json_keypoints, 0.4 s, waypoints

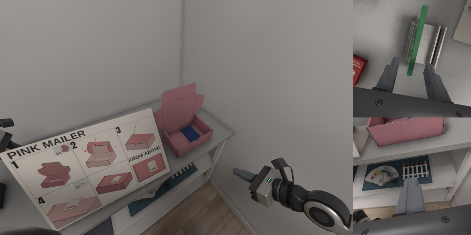R 352 -177 91, 55 61 -57, 74 -67 0, 0. L 259 651 113, 18 -19 -97, -72 -69 0, 41. Base. Head 10 42. Camera 122 15 543, 73 13 -67, 17 -98 0
{"right": {"points": [286.4, -250.4, 159.7, 344.7, -170.5, 91.0, 359.6, -183.8, 91.0]}, "left": {"points": [237.6, 674.0, 229.0, 237.0, 630.6, 113.1, 280.8, 672.4, 113.0]}, "base": [0.0, 0.0, 0.000], "head": [0.175, 0.733]}

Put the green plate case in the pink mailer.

{"right": {"points": [286.5, -250.4, 159.7, 344.8, -170.5, 91.1, 359.7, -183.8, 91.1]}, "left": {"points": [245.1, 662.3, 173.5, 244.5, 619.1, 57.5, 288.3, 660.8, 57.5]}, "base": [-0.2, 0.1, 0.000], "head": [0.173, 0.732]}
